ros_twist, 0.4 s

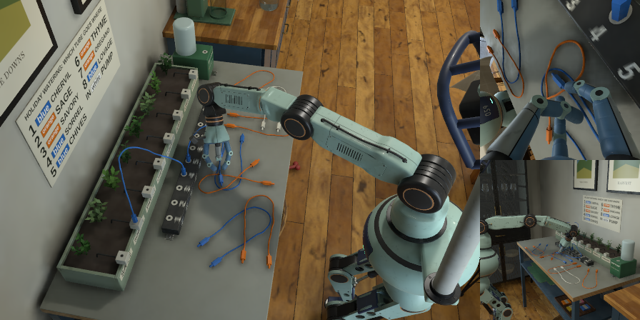R 572 -157 863, -19 56 -80, 26 -76 -59, 25, tips 0 26 109, 16 8 146, -15 9 146. Base. Camera 342 780 2072, 11 -63 -77, -99 -17 1

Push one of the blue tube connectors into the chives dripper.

twist: {linear: {x: -0.008, y: 0.024, z: -0.006}, angular: {x: 0.00, y: 0.00, z: -0.04}}
gripper: {position: 0.024}
thumb: {thumb_x: 0.000, thumb_y: 0.000, thumb_z: 0.000}
index: {index_x: 0.000, index_y: 0.000, index_z: 0.000}
middle: {middle_x: 0.000, middle_y: 0.000, middle_z: 0.000}
cmd_vel: {linear: {x: 0.000, y: 0.000}, angular: {z: 0.000}}
